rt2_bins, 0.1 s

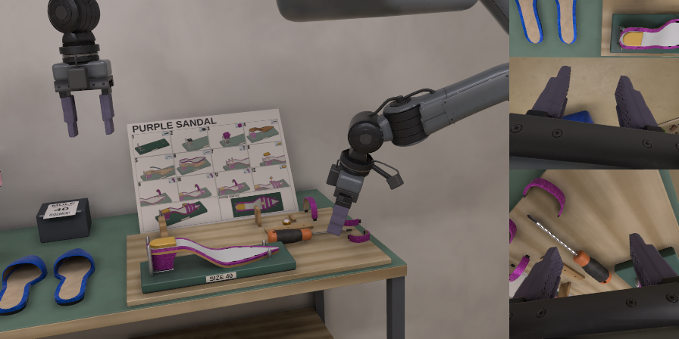R 243 -226 84, 35 1 -94, -44 88 -15, 82. L 509 175 335, 1 -1 -100, -71 -71 0, 56. Base. Camera -415 716 504, 67 -70 -25, -74 -67 -7

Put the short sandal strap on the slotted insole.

0 121 117 126 135 128 94 32 128 128 128 128 128 128 103 128 128 128
